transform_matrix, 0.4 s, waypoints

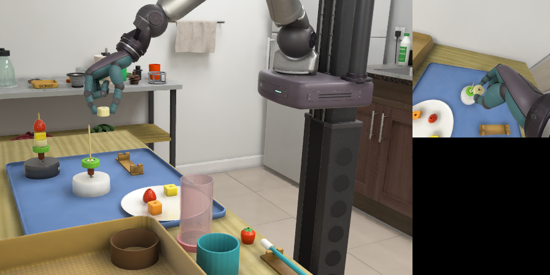R 685 254 192, 6 34 -94, 98 -18 0, 12, tips 15 27 124, 15 65 126, 6 43 67, -10 42 60, -21 41 54. Camera 818 1317 420, -33 -91 -27, -94 33 3
matrix: 0.165 0.984 0.060 0.685 0.925 -0.175 0.336 0.254 0.341 0.001 -0.940 0.192; gripper: 0.012; thumb: 0.015 0.027 0.124; index: 0.015 0.065 0.126; middle: 0.006 0.043 0.067; ring: -0.010 0.042 0.060; little: -0.021 0.041 0.054

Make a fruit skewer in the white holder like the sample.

matrix: 0.162 0.985 0.052 0.718 0.927 -0.170 0.335 0.268 0.339 -0.006 -0.941 0.180; gripper: 0.000; thumb: 0.016 0.031 0.123; index: 0.015 0.059 0.124; middle: 0.006 0.043 0.068
